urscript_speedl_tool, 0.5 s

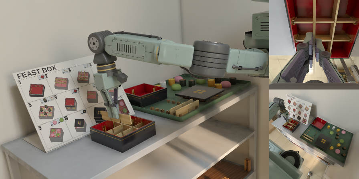R -103 354 966, 6 100 -5, 71 -1 71, 3. Base. Camera 458, -3 28 96, 100 10 0

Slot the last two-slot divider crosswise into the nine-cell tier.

speedl(in_tool([0.002, 0.000, 0.015, 0.00, 0.02, -0.02]), a=5)
rq_move(255)
set_base([0.000, 0.000, 0.000])
